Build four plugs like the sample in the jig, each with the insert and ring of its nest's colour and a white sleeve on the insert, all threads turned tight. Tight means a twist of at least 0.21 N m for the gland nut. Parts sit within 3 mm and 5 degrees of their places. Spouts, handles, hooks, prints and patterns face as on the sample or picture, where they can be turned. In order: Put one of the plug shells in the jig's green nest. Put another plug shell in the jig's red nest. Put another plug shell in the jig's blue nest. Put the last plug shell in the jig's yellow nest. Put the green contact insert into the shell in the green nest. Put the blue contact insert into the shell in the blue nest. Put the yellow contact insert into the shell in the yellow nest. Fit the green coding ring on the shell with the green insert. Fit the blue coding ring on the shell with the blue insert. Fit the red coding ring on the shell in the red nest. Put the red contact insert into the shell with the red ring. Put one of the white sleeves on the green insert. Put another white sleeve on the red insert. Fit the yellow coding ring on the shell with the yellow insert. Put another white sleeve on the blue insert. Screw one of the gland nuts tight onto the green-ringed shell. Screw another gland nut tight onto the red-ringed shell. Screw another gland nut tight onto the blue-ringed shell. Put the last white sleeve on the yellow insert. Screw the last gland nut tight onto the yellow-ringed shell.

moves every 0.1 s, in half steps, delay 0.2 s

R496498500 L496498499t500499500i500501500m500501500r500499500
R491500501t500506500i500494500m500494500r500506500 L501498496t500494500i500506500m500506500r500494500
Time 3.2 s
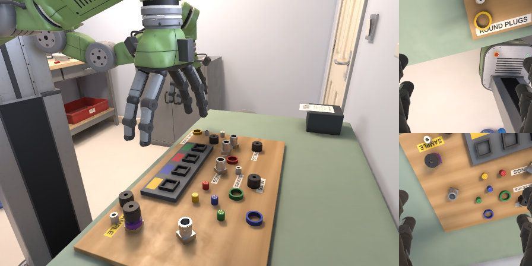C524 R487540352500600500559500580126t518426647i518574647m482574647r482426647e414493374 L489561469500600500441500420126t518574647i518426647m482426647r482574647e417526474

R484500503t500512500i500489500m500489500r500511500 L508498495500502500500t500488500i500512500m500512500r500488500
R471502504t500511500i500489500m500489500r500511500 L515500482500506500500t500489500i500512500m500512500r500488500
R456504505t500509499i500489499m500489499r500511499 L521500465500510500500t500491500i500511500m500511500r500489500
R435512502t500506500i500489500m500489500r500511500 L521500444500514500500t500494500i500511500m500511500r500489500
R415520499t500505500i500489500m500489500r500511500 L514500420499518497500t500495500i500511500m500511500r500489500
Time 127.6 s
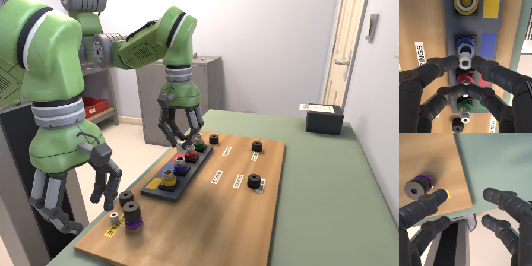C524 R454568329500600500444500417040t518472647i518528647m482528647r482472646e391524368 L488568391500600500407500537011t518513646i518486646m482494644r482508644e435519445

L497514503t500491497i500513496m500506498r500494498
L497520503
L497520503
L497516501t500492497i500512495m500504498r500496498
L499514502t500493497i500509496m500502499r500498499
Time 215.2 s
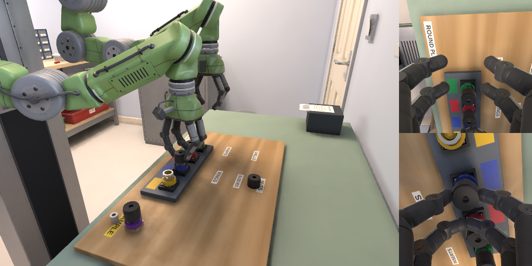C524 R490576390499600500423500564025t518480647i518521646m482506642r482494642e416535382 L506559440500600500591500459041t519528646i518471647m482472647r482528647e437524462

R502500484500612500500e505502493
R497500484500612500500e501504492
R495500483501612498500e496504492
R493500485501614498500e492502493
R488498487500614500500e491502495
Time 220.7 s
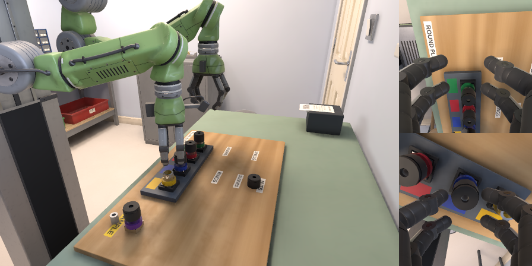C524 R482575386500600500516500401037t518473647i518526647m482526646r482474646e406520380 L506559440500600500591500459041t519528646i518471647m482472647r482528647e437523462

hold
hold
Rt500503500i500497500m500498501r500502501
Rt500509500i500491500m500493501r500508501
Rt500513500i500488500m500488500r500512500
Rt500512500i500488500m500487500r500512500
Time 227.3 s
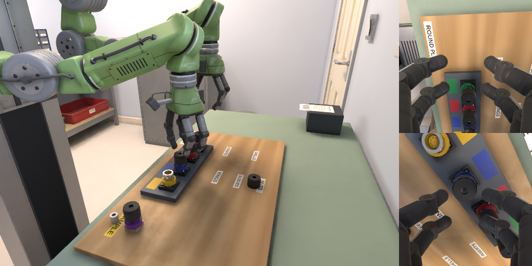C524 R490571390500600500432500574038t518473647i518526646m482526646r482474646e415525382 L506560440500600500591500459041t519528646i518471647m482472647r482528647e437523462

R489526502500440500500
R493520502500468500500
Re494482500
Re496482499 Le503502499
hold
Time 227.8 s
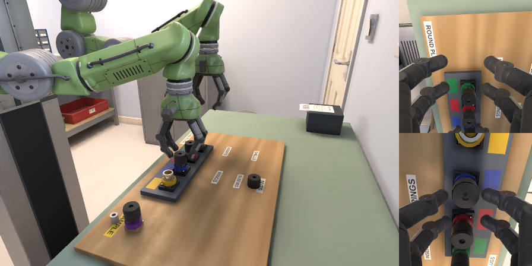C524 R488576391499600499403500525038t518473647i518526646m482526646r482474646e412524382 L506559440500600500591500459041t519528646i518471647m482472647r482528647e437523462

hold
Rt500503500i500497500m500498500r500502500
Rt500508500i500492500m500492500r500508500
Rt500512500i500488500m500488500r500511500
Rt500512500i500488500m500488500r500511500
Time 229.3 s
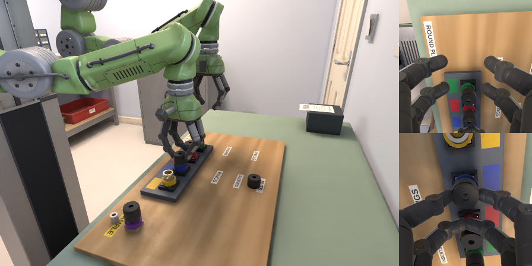C524 R489576391500600500414500551024t518480646i518521646m482506641r482495641e412523382 L506559440500600500591500459041t519528646i518471647m482472647r482528647e437523462

R506500485500614500500
R500500483500616500500
R497500484501616498500e502516494
R495500485501614498500e500514494
R491500484500614500500
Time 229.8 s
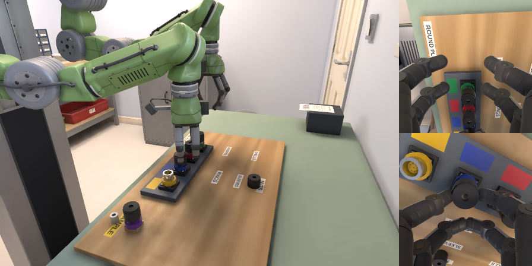C524 R491576387500600500501500600024t518480646i518520646m482506641r482495641e416528381 L506559440500600500591500459041t519528646i518471647m482472647r482528647e437523462

R488500487500616500500
R487500489500612500500
R486500493500600500500
R486500497500586500500
R488500498500566500500
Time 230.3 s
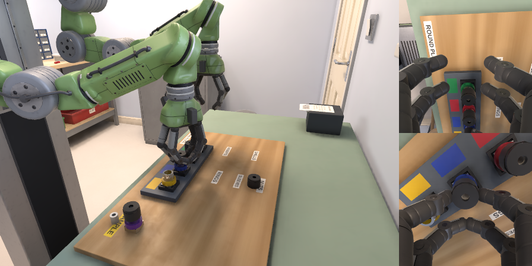C524 R489576383500600500587500550024t517480646i518520646m482506641r482495641e415533380 L506559440500600500591500459041t519528646i518471647m482472647r482528647e437523462

R492500499500548500500
R496500500500526500500
hold
hold
R496500500500516500500
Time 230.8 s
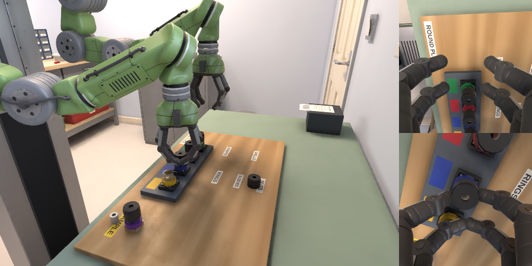C524 R487576382500600500600500507024t517480646i518520646m482506641r482495641e413536379 L506559440500600500591500459041t519528646i518471647m482472647r482528647e437523462

R494500500500530500500
R496500500501524498500
Rt502528487i499461479r500520487
Ri498461479
Ri498461479
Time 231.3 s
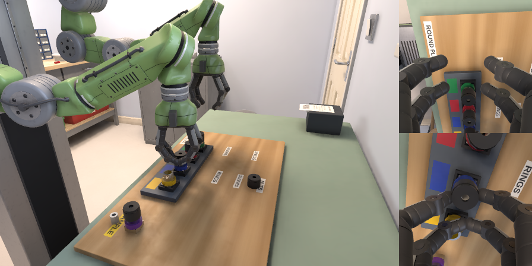C524 R486576382500600501600500494024t516480646i518520646m482506641r482495641e413537379 L506559440500600500591500459041t519528646i518471647m482472647r482528647e437523462

Rt501522491i499469486m500483491r500516491
R500498500498500499500t500508498i499489497m500494498r500506498
Rt500499500i500501500m500501500r500499500
R498500499500500500500t500499500i500501500r500499500
Rt500499500i500502500m500501500r500499500
Rt500499500i500502500m500502500r500498500
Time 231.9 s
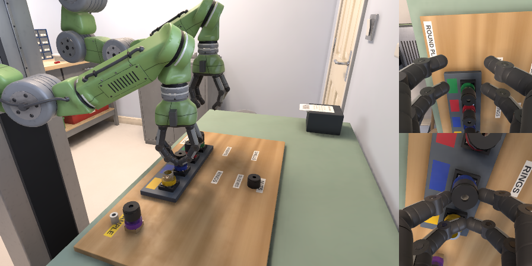C524 R486576382500600500600500495028t516478647i518522647m482507642r482494642e413537379 L506559440500600500591500459041t519528646i518471647m482472647r482528647e437523462

Rt501495500i500505500m500508501r500492501
R497498501t502494500i500505500m500513503r500486503
R497496501i500503500m500514504r500485504
R498492499t501500500m500511503r500488503e500488500 Le503502499
R498488499i500499500m500507502r500492502
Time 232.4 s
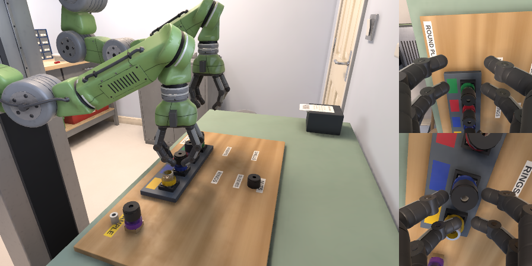C524 R486576382500600500600500494039t518473647i518527647m482516644r482484644e413537379 L506559440500600500591500459041t519528646i518471647m482472647r482528647e437523462

R498482499m500504501
R496478499500498500500
R493474491500486500500
R490474481500468500500m500501500r500499500
R486480476500450500500
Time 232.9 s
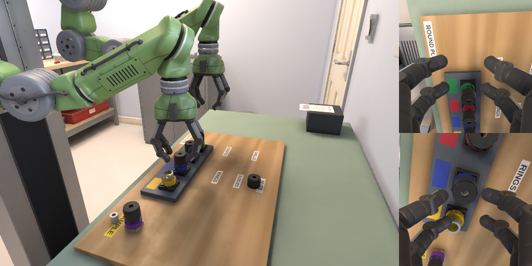C524 R486572382500600500600500496037t518473647i518526647m482525646r482474646e413534379 L506560440500600500591500459041t519528646i518471647m482472647r482528647e437523462

R484488473500436500500
R484496473500422500500
R484500473500414500500
R484502475500410500500
R482502479498410499500
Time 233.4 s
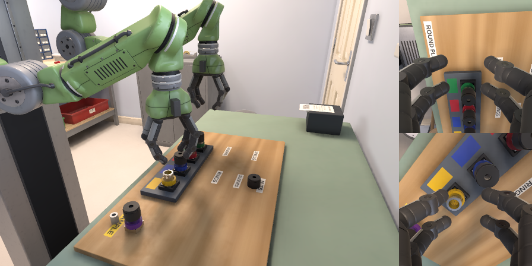C524 R483569375500600501586500550037t518473647i518526647m482526646r482474646e410529377 L506559440500600500591500459041t519528646i518471647m482472647r482528647e437523462

R482504480498410499500
R479506482500410500500
R477506481500410500500
R475508482500410500500e480502497
R474508484498412499500e482512498
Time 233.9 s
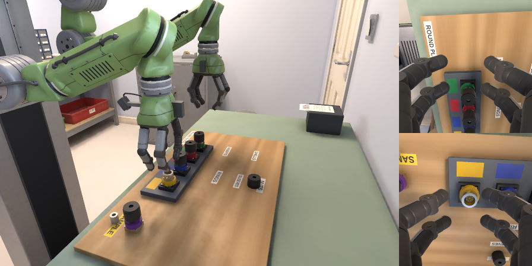C524 R478570370500600501520499598037t518473647i518526647m482526646r482474646e404526376 L506559440500600500591500459041t519528646i518471647m482472647r482528647e437523462

R472508483498412499500e479514499
R468508482499410502500e477512498
R465508481499408502500e475510497
R465508479500410500500e473508499
R463510478500410500500e471508498
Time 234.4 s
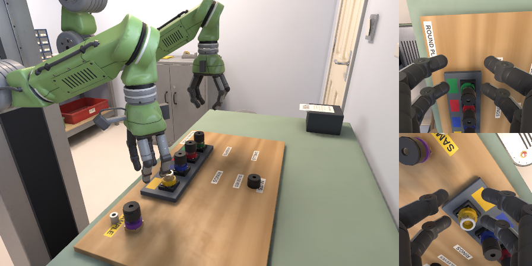C524 R471572365500600500441500581037t518473647i518526647m482526646r482474646e398528375 L506559440500600500591500459041t519528646i518471647m482472647r482528647e437524462

R462510475500410500500e472512500
R460508475500410500500
R462508471500410500500
R462510471498412499500
R465508472498420499500
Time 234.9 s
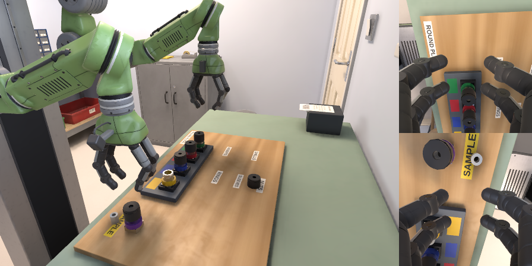C524 R462575358500600501401500510037t518473647i518526647m482526646r482474646e389531375 L506559440500600500591500459041t519528646i518471647m482472647r482528647e437524462

R470506476499430502500
R477504481499446502500
R484502486500464500500
R492500493500482500500
R496500499500494500500
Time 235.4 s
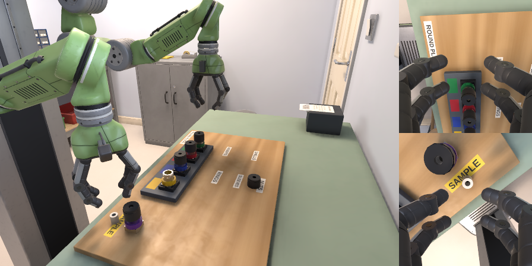C524 R454577352500600500414500449037t518473647i518526647m482526646r482474646e382528375 L506559440500600500591500459041t519528646i518471647m482472647r482528647e437524462

hold
hold
R497514501t500505500i500495500m500495500r500505500
R498528499
R500534500t500505500i500495500
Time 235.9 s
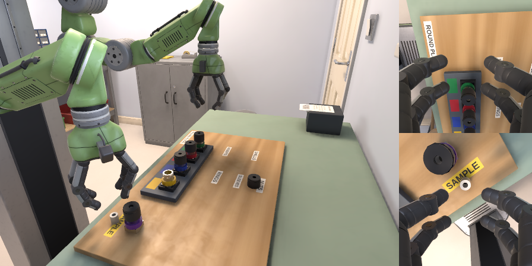C524 R454577351500600500417500445037t518473647i518526647m482526646r482474646e382528375 L506559440500600500591500459041t519528646i518471647m482472647r482528647e437524462

R500534500t500503499i500497499m500497499r500503499
R497528501t500509497i500488496m500489496r500511496
R497518501t500502500i500498500m500498500r500502500
R497508501t500505499i500492498m500492498r500507498
Rt500496501i500505502m500504502r500496502
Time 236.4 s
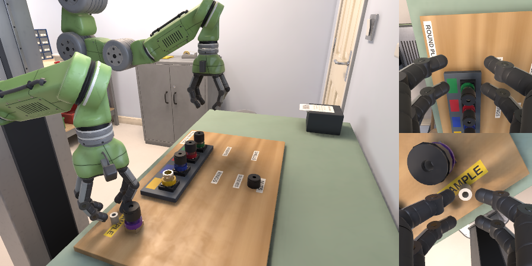C524 R454586351500600500417500445018t518483645i518516645m482517645r482483644e381532376 L506559440500600500591500459041t519528646i518471647m482472647r482528647e437524462

Rt500497501
hold
Rt500501501i500499501m500499501r500501501
Rt500505500i500496500m500496500r500504500
Ri500495500m500496500r500504500
Rt500505500i500495500m500495500r500505500
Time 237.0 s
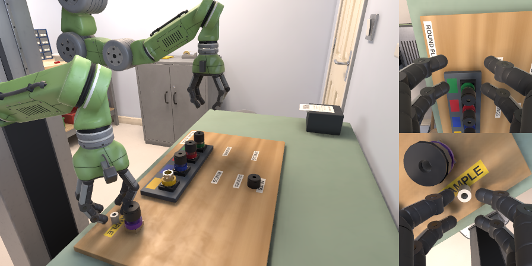C524 R454587351500600500417500445023t518480647i518519647m482519646r482481646e381533376 L506559440500600500591500459041t519528646i518471647m482472647r482528647e437524462

Rt500504500i500496500m500496500r500504500
Rt500503499i500496499m500496499r500503499
Rt500506497i500491496m500493497r500507497
Rt500508496i500487494m500490495r500510495
R500498500
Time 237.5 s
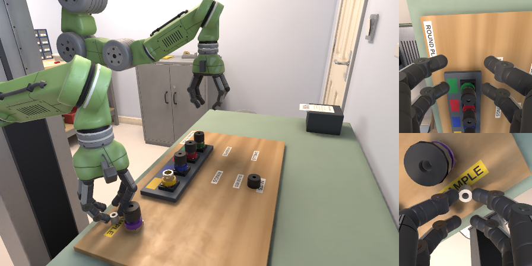C524 R454586351500600500417500445013t518486647i518515647m482513646r482487646e381533376 L506559440500600500591500459041t519528646i518471647m482472647r482528647e437524462

R501490503t500509497i500487495m500493498r500507498
R505482508498498499500
R515474518500494500500e516500497
R526466529500488500500m500495498e527506495 Le502498501
R541458540500482500500
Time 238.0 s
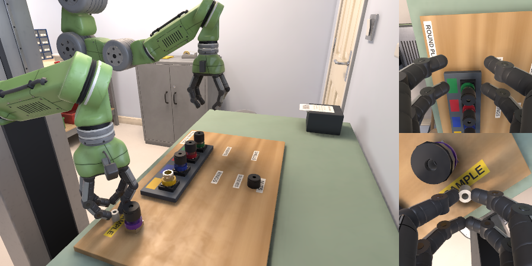C524 R454585352500600500417500445011t518487646i518513646m482506644r482493644e382532376 L506559440500600500591500459041t519528646i518471647m482472647r482528647e437524462

R550452550500476500500
R554452556500472500500t500508497i500488496m500496498r500503498
R554456556500470500500i500489496m500497498
R550464550501472498500t500507497
R542474543503476499500r500503499
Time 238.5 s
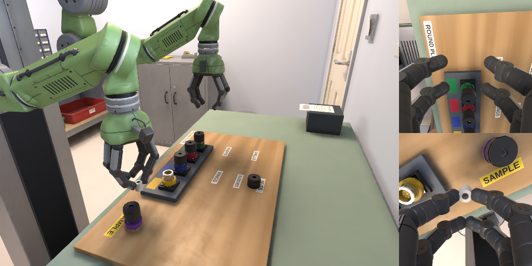C524 R466574363500600499428499430011t518487646i518514646m482506644r482493644e392529375 L506559440500600500591500459041t519528646i518471647m482472647r482528647e437523462

R533484533503480499500t500508497r500504499
R521492523501486498500t500509496i500487495m500495498r500505498
R511498510
R501500503500498500500
hold
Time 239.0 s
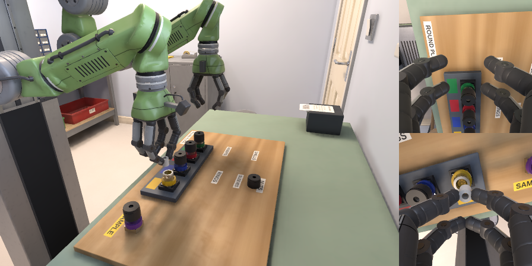C524 R477568373500600500444500417011t518487646i518514646m482506643r482493644e402524377 L506560440500600500591500459041t519528646i518471647m482472647r482528647e437524462

hold
R497508501
R497518501
R496522500
R496520500
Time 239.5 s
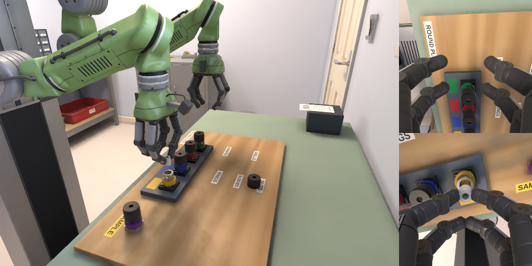C524 R477569374500600500445500416011t518487646i518514646m482506643r482494644e402525377 L506559440500600500591500459041t519528646i518471647m482472647r482528647e437523462

R498514499501500498500
R498510499
R498512499
R497512501
R497508501
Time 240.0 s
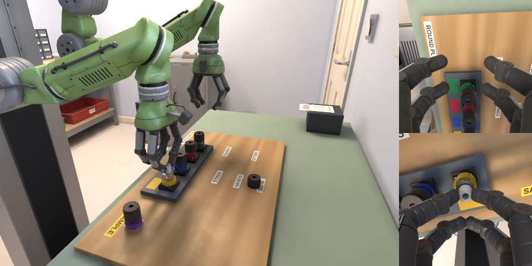C524 R477574374500600500445500417011t518487646i518514646m482506643r482494644e401528377 L506559440500600500591500459041t519528646i518471647m482472647r482528647e437523462

hold
hold
hold
R498498499500498500500t500504499i500493498m500498499r500502499
R498500499500496500500t500499500i500499500m500499500r500501500
Ri500501500m500501500r500499500
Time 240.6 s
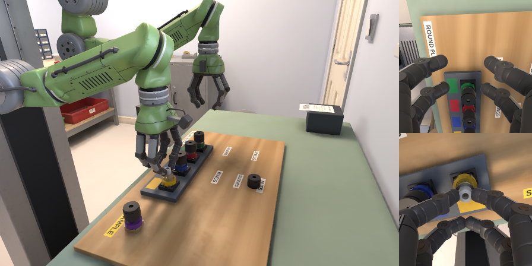C524 R477576374500600500445500417011t518487646i518514646m482506643r482494644e401529377 L506559440500600500591500459041t519528646i518471647m482472647r482528647e437523462

Rt500499500i500502500m500502500r500498500
Rt500498500i500502500m500503500r500497500
Rt500497500i500503500m500503500r500497500
R498498499t500491500i500508500m500511502r500489502
R498494499t500490500i500510500m500515502r500485502
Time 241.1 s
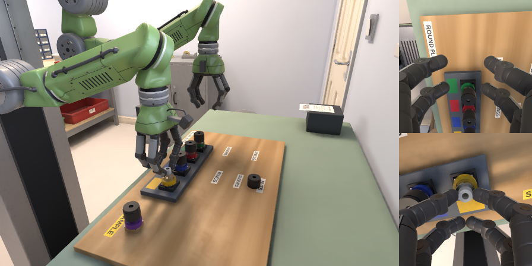C524 R477576374500600500446500416015t518485647i518516647m482508644r482492644e401529377 L506559440500600500591500459041t519528646i518471647m482472647r482528647e437523462

R497484501m500514502r500486502
R499476502m500510501
R515468501500496500500r500495501e526488499
R538466501500490500500e545484499
R567480503500484500500e570476500
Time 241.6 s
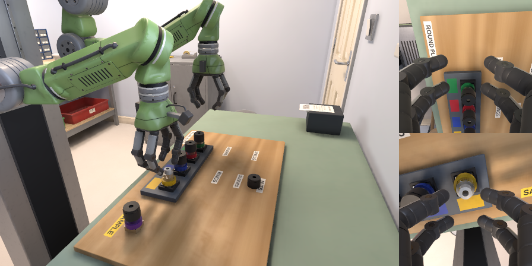C524 R477573374500600500446500416036t518474647i518526647m482524646r482476646e401527377 L506559440500600500591500459041t519528646i518471647m482472647r482528647e437523462

R592498506500478500500
R602510508500476500500
R602518506501474498500
R600522505500472496500
R598524506500472496500
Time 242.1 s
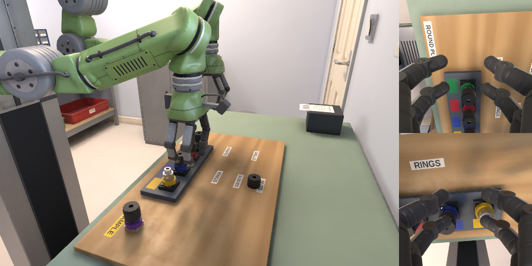C524 R496570375499600500460499408037t518474647i518526647m482526646r482474647e421521377 L506559440500600500591500459041t519528646i518471647m482472647r482528647e437524462

R588522505501474496500
R573518504501478496500
R554514503500484496500
R537508503500488496500
R517504500
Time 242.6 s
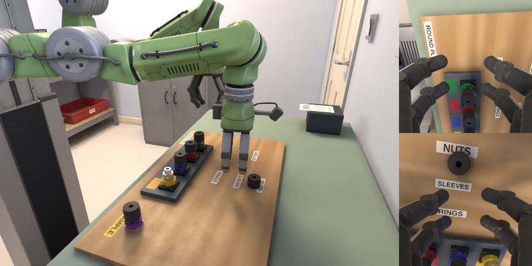C524 R521576376498600500483500401037t518474647i518526647m482526646r482474647e444513377 L506560440500600500591500459041t519528646i518471647m482472647r482528647e437524462

R503500499
R496500499501500498500
hold
R498502499e503488499
R499514502500506500500
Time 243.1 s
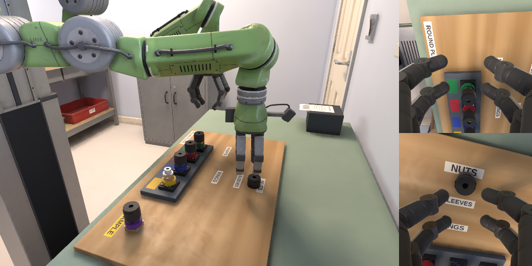C524 R526577377500600500489500401037t518474647i518526647m482526646r482474647e449509377 L506559440500600500591500459041t519528646i518471647m482472647r482528647e437523462

R499526502500510500500
R497534501501508498500
R498534499
R496528499
R496516499
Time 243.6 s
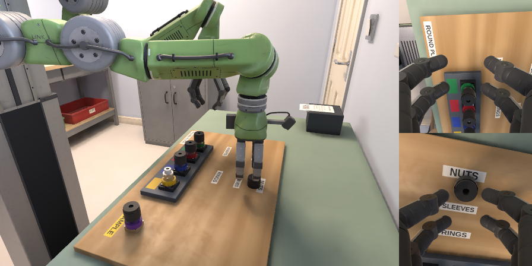C524 R527582377500600500484500401037t518474647i518526647m482526646r482474647e450510377 L506560440500600500591500459041t519528646i518471647m482472647r482528647e437523462

R496506499
R496500500500500500500
hold
hold
hold
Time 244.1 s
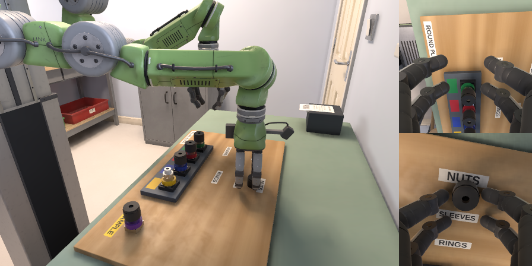C524 R527587377500600500483500401037t518474647i518526647m482526646r482474647e450511377 L506559440500600500591500459041t519528646i518471647m482472647r482528647e437523462

hold
hold
R494498498
hold
R496498499
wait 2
Rt500506500i500494500m500495501r500506500
Rt500511500i500488500m500490501r500511500
Rt500512500i500488500m500489500r500512500
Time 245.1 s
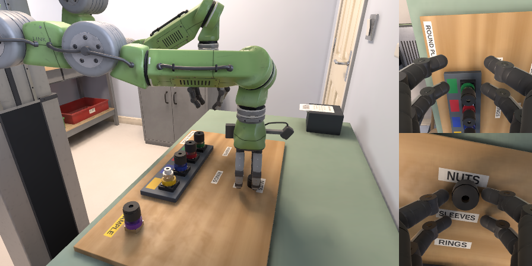C524 R527587377500600500483500401037t518474647i518526647m482526646r482474647e450511377 L506559440500600500591500459041t519528646i518471647m482472647r482528647e437523462

Rt500502499i500496499m500497499r500503499
Rt500507496i500487494m500492496r500508496
Rt500513493i500478489m500485492r500514492
R494494498t500517493i500476490m500483492r500517492
R488484498t500519493i500476490m500486494r500514494
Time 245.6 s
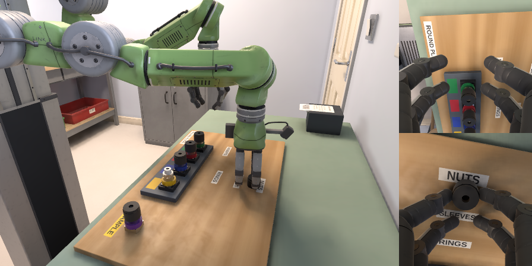C524 R527587377500600500483500401027t518479647i518522647m482516646r482484646e450511377 L506559440500600500591500459041t519528646i518471647m482472647r482528647e437523462

R475476497500498500500i500477491m500492497r500508497
R456472497500496500500
R434466493500494500500t500517494i500476491
R414458490500490500500
R402456488499488502500
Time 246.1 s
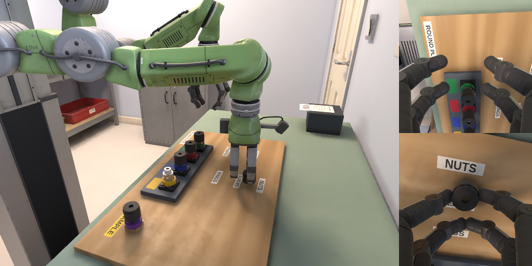C524 R522583376500600500485500401025t518480646i518521646m482506641r482494641e444515377 L506560440500600500591500459041t519528646i518471647m482472647r482528647e437523462

R400456489499486502500
R400460489501484503500
R398462488500484504500
R404470488499486504500e424502498
R417476489499486504500e434510499
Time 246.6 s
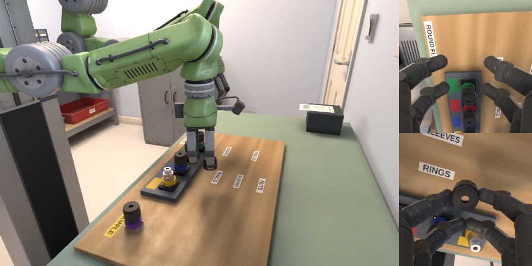C524 R498571374502600500496500400025t518480647i518521646m482506641r482494641e420521376 L506559440500600500591500459041t519528646i518471647m482472647r482528647e437523462

R433486492500488504500e451514499
R449494494501492503500
R468500495
R485500499
R496500500
